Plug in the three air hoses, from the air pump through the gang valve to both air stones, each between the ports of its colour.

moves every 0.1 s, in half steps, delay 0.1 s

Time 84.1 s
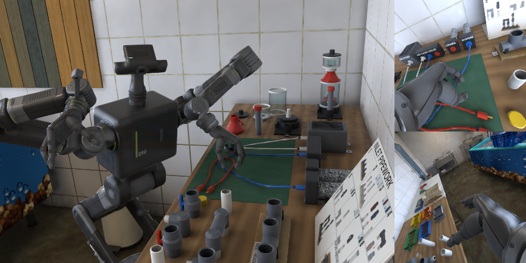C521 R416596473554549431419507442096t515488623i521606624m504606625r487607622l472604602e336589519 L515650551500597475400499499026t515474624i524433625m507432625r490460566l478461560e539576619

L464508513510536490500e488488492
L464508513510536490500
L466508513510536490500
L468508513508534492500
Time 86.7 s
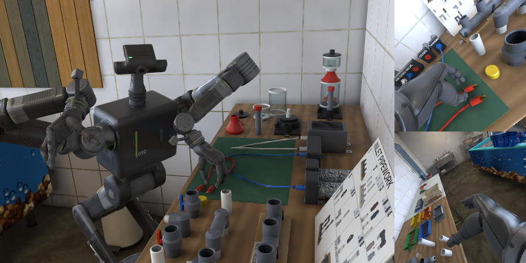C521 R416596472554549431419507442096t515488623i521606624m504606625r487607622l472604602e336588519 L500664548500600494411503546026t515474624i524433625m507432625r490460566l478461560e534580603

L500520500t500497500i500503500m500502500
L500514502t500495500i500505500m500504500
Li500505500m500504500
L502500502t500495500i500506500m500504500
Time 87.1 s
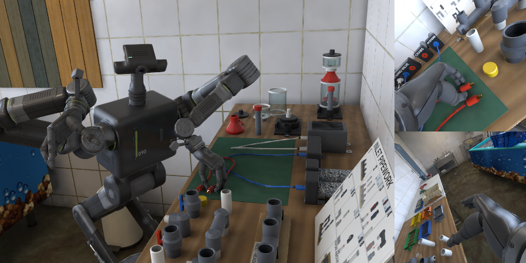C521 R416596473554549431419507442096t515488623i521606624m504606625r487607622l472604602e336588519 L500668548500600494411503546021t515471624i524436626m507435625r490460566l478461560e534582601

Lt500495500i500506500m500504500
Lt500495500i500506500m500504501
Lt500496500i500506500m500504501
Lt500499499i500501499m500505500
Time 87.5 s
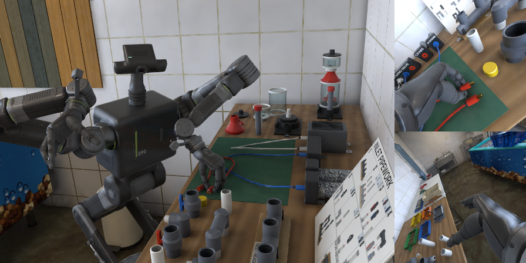C521 R416596473554549431419507442096t515488623i521606624m504606625r487607622l472604602e336588519 L500668548500600494411503546014t515469625i524442626m507439626r490460566l478461560e534582601

Lm500506499
Lm500506499
Lt500496500i499502500m500501500
L500500502t501486497i499506499m499504498r500500499l500500499
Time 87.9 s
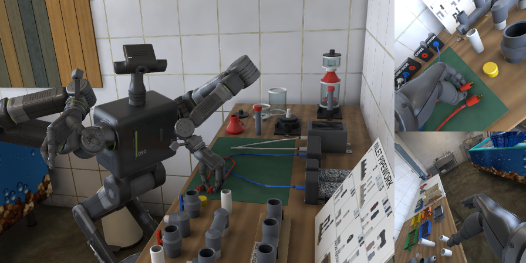C521 R416596473554549431419507442096t515488623i521606624m504606625r487607622l472604602e336588519 L500668548500600494411503546012t515470625i524442625m507444626r490460566l478461560e534582601

Lt502477493i498510497m499508496r500500497l501500497
Lt503471489i497513495m499511494
Lt503472489i497514495m499512494r500500497
Lr500500497l501499497
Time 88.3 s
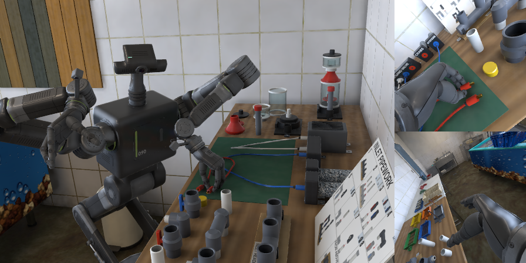C521 R416596473554549431419507442096t515488623i521606624m504606625r487607622l472604602e336588519 L500668548500600494411503546008t515467625i523443626m506444625r490460563l479461557e534582601

L502490502
L502470502m500512494r500500497
L510458506500494500500i497515494m500513494r500500497l500500498
L523460517498482502500
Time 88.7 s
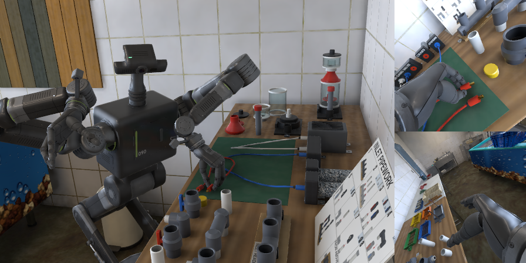C521 R416596472554549431419507442096t515488623i521606624m504606625r487607622l472604602e336588519 L500665548500600494411503545008t515467625i524443626m507444625r490460560l479460554e534581602

L537470525498472502500t503472489r500499497l500500498
L545478531498466504500
L549482534498462504500
L551484534496460504500r500499499l500499499
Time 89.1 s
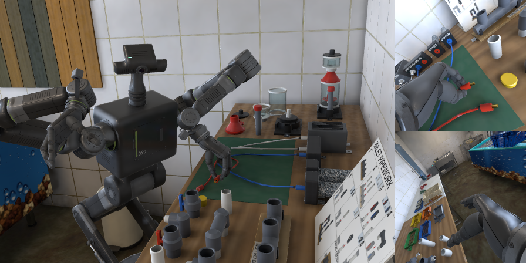C521 R416596473554549431419507442096t515488623i521606624m504606625r487607622l472604602e336588519 L507660552499600492404501527008t515467625i524443626m507444626r490459557l479460552e537578609

L551484534496460504500e511494540
L549484536498462504500
L551484536498460504500r499499499l500499499
L551486536498460504500
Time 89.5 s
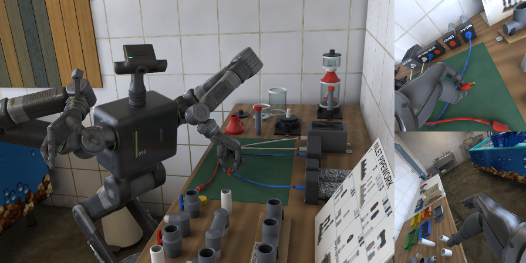C521 R416596473554549431419507442096t515488623i521606624m504606625r487607622l472604602e336588519 L517656559499599490400499500008t515467625i524443626m507444626r490458557l478459551e539578618

L551490534498462504500
L551492534498462506500
L551494534498462506500
L551494536496460506500e509506540
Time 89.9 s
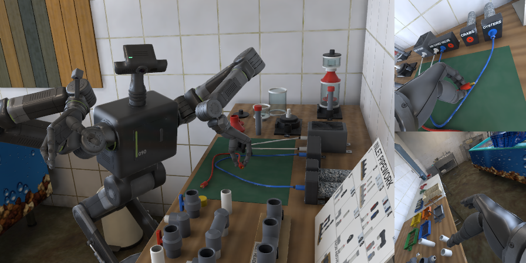C521 R416596473554549431419507442096t515488623i521606624m504606625r487607622l472604602e336589518 L527655565498599487404495474008t515467625i524443626m507444626r490458556l478458551e543579626

L551496536498462504500
L553498536498460506500
L553502536498462506500
L553502536498462506500
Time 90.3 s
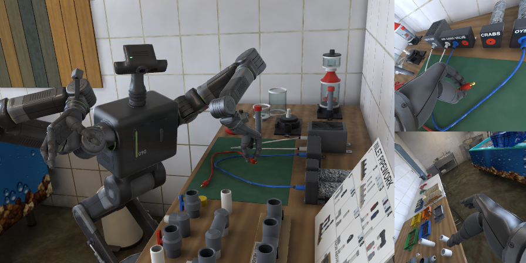C521 R416596473554549431419507442096t515488623i521606624m504606625r487607622l472604602e336589518 L538654572498599485415490449008t515467625i524443626m507444626r490458556l478458551e545581634

L553502536498462506500
L553500536498460508500
L551502536498462508500
L551502536498462508500e505514532
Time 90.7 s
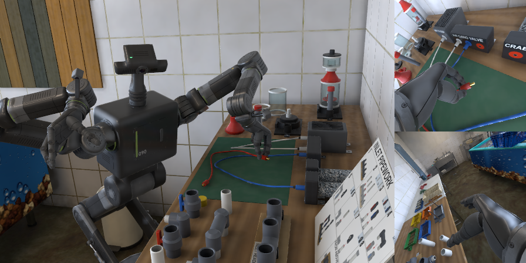C521 R416596473554549431419507442096t515488623i521606624m504606625r487607622l472604602e336589518 L548655579497598483432485428008t515467625i524443626m507444626r490458556l478458551e548586642

L551504530498462506500
L551506520498462506500
L550510510498462508500
L548516500498462508500
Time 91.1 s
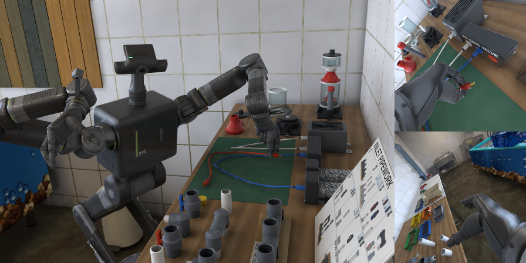C521 R416596473554549431419507442096t515488623i521606624m504606625r487607622l472604602e336589518 L559656584497598480453481413008t515467625i524443626m507444626r490458556l478458551e549589647

L548518492498464508500
L548518488498470506500
L548512488498478504500
L546508487
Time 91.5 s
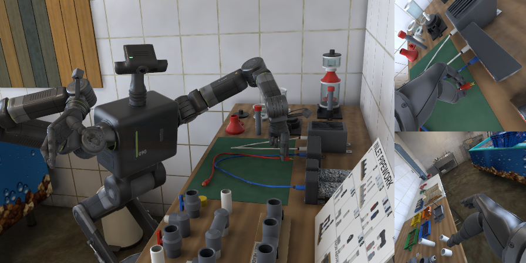C521 R416596473554549431419507442096t515488623i521606624m504606625r487607622l472604602e336589518 L568660582497598478476478405008t515467625i524443626m507444626r490458556l478458551e551592643

L536504491
hold
L504498500
hold
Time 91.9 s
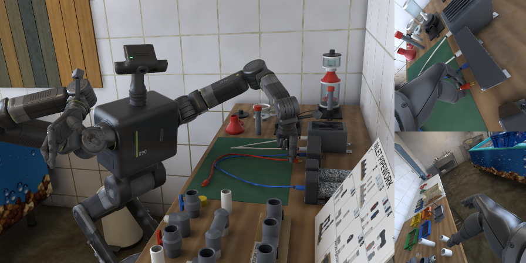C521 R416596473554549431419507442096t515488623i521606624m504606625r487607622l472604602e336589518 L574661580497597478478478405008t515467625i524443626m507444626r490458556l478458551e552594640

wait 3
L498498500
L498498500500498502500
hold
hold
L504496502498494498500e498494496
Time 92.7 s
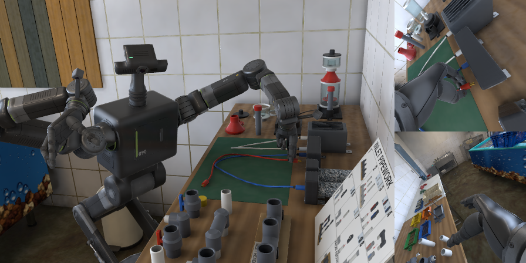C521 R416596473554549431419507442096t515488623i521606624m504606625r487607622l472604602e336589519 L574661580496597478479478405008t515467625i524443626m507444626r490458556l478458551e552594640

L512496500498488498500
L518496499
L520498497
L520498497
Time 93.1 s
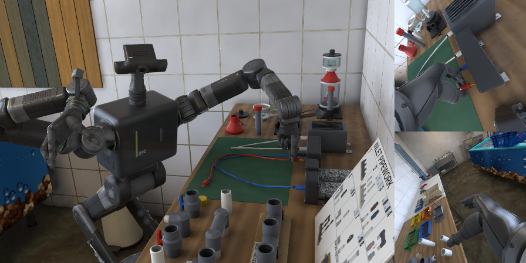C521 R416596473554549431419507442096t515488623i521606624m504606625r487607622l472604602e336588518 L576660580498597477484477404008t515467625i524443626m507444626r490458556l478458551e551593639

L516498497
L516498497
L518496497500500498500
L516496497
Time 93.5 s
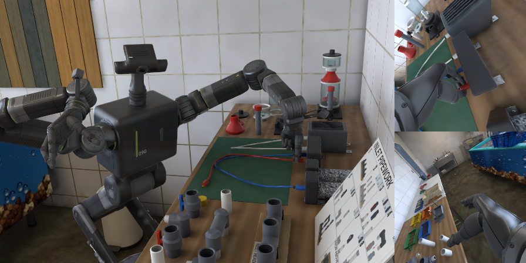C521 R416596473554549431419507442096t515488623i521606624m504606625r487607622l472604602e336588518 L580660579498597477484477404008t515467625i524443626m507444626r490458556l478458551e552594637

hold
hold
L506496496
L504496494
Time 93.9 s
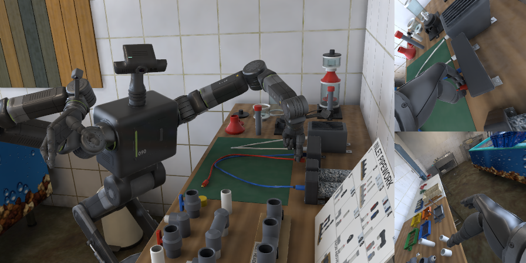C521 R416596473554549431419507442096t515488623i521606624m504606625r487607622l472604602e336588518 L580660579498597478484478404008t514467625i524443626m507444626r490458556l478458551e552594637

L508496492
L510496494
L510496494
hold
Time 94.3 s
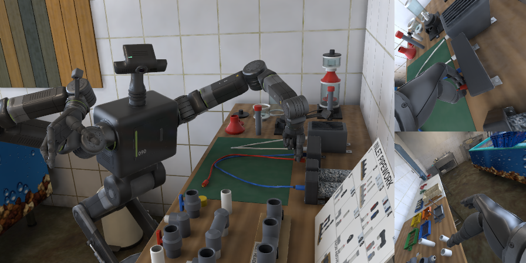C521 R416596473554549431419507442096t515488623i521606624m504606625r487607622l472604602e336588518 L580660579498597478484478404008t514467625i524443626m507444626r490458556l478458551e552594636

hold
L508496494
L508494494
L510494492
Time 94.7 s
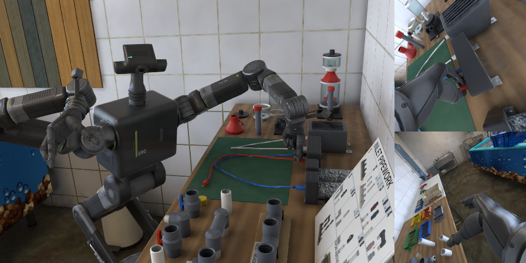C521 R416596473554549431419507442096t515488623i521606624m504606625r487607622l472604602e336588518 L580660578498598478485478404008t515467624i524443626m507444626r490458556l478458551e552594636

L514494492
hold
L514496492
hold
hold
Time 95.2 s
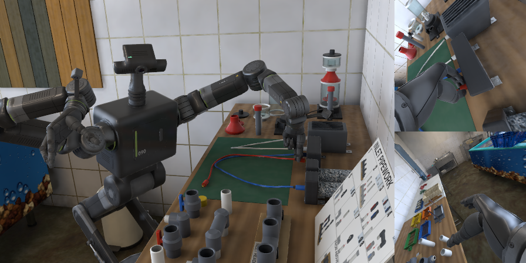C521 R415596473554548431419507442096t515488623i521606624m504606625r487607622l472604602e336588518 L580660578498598478485478404008t514466624i524442626m507444626r490458556l478458551e552594635

L506496494t503475491i498514495m498512494l500500501
L500496496t502487495i499506497m499504496r500500502l501501503
L496498498t501500499i500497499m500495499r500501505l501502507
L494500502498502498500t501505500i500494499m501493499r500502509l501502505
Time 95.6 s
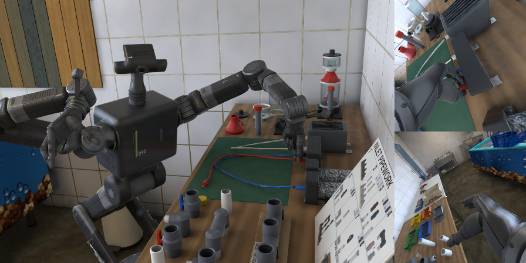C521 R416596473554549431419507442096t515488623i521606624m504606625r487607622l472604602e336588519 L580660578498597478484478404009t515466624i524441626m506442626r490458557l478459552e552594636

L488504506498506498500t500506500i499495499m500493500
L484506507500510500500i499496499m500495500l500500502
L482504507500510500500t500502500i499499500m500498500r500500502
L484500507500508498500l500500502
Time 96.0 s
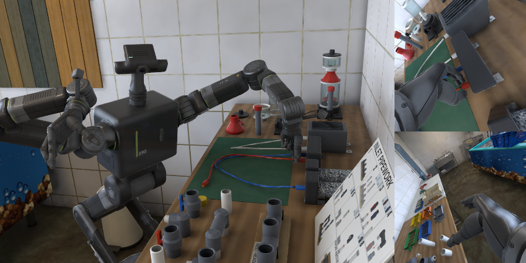C521 R416596473554549431419507442096t515488623i521606624m504606625r487607622l472604602e336588518 L578661579498597477480477405021t515471624i523435625m506435625r490460565l478461557e552594638

L488500506m500501500
L496498502500502500500
Ll501500501
L500498502
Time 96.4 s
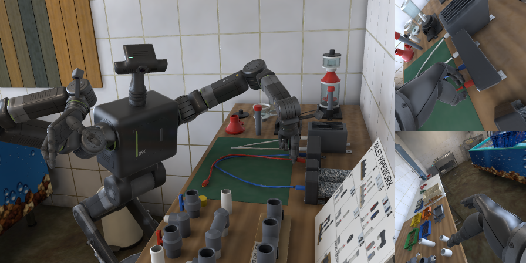C521 R416596473554549431419507442096t515488623i521606624m504606625r487607622l472604602e336588518 L576661579498597477477477405020t515471624i523436625m506436625r490460566l478461559e552594639

hold
L500500502
L502500502
L502502502t500496500i500505500m500504500
L504500502
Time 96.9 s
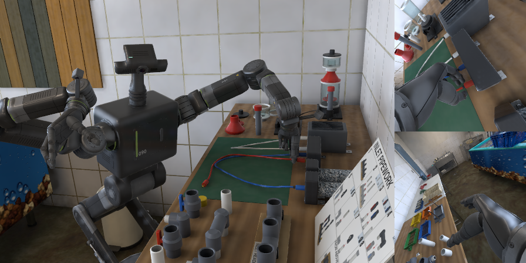C521 R416596473554549431419507442096t515488623i521606624m504606625r487607622l472604602e336588518 L577661579498597477477477405020t515471624i523436625m506436625r490460566l479461559e552594640

Lt500496500i500505500m500505500
L502498500t500496500i500505500m500505500
Li500505500m500505500
Lt500496500i500505500m500505500
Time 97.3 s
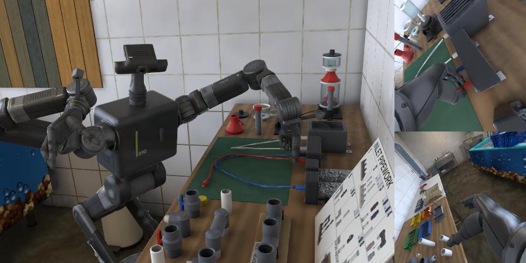C521 R416596473554549431419507442096t515488623i521606624m504606625r487607622l472604602e336588518 L577662579498597477477477405011t515467624i523441626m506441625r490460566l479461559e552594639

Lt500501500i500501499m500505500
L502498500i500500499m500505500
Lt500494498i499505498m500502499
Lt502482494i498511497m499505496r500500498l500500498
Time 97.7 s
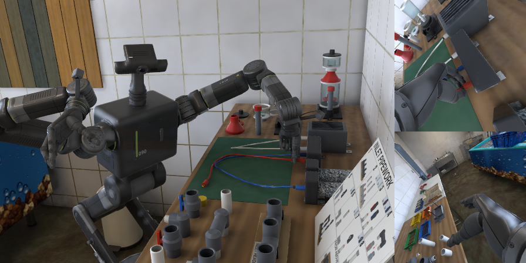C521 R416596473554549431419507442096t515488623i521606624m504606625r487607622l472604602e336588518 L577662579498597477477477405007t515467624i524442626m506447625r490460566l479461559e552594639

Lt503473489i497516494m499509493r500500497
Lt504471487i497517493m499511493l501500497
L500498502t504473488r500500497
Lr500500497l501499498
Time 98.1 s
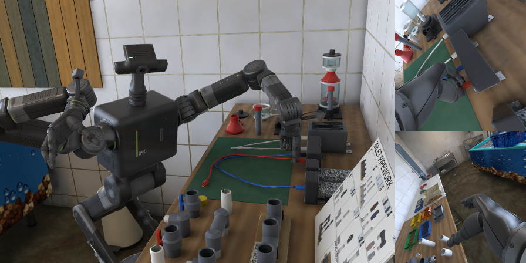C521 R416596473554549431419507442096t515488623i521606624m504606625r487607622l472604602e336588518 L577662579498597477477477405001t515462623i524444626m506449623r490460564l479461557e552594639

Ll500500498
L502496498m499510495r500500497l500500498
L506494496l500500498
L510494496
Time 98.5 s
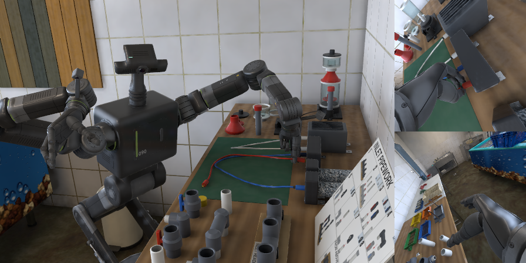C521 R416596473554549431419507442096t515488623i521606624m504606625r487607622l472604602e336588518 L577662579498597477477478405001t515462623i525444625m506449623r490460561l479460555e552594639

L514494496r500499497l500499498
L520494495
L524494493
L526492493r500499499l500499499
